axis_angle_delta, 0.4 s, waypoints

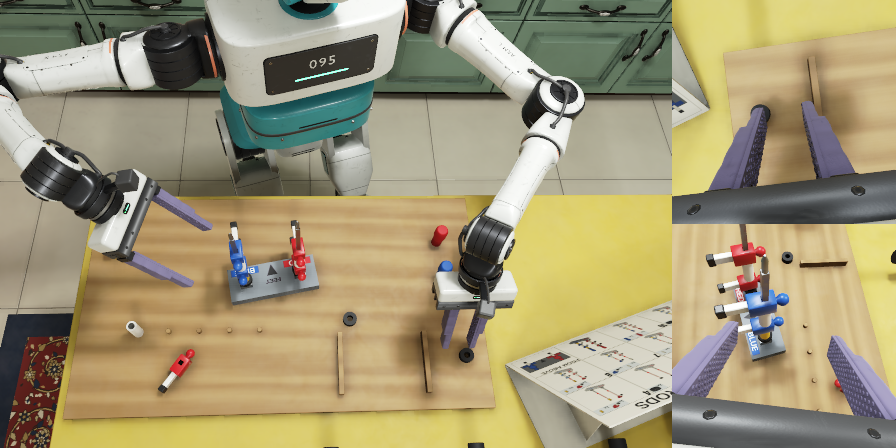R 365 -298 232, 32 55 -77, 86 -50 0, 95. L 626 116 109, 35 -11 -93, -28 -96 0, 38. Base. Camera 766 -221 1103, -39 18 -90, 32 95 5

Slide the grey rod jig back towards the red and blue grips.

right position: 0.2 2.6 -16.3; rotation: 0.36 -0.11 0.93 26.1
left position: 0.0 0.0 0.0
base: 0.0 0.0 0.0
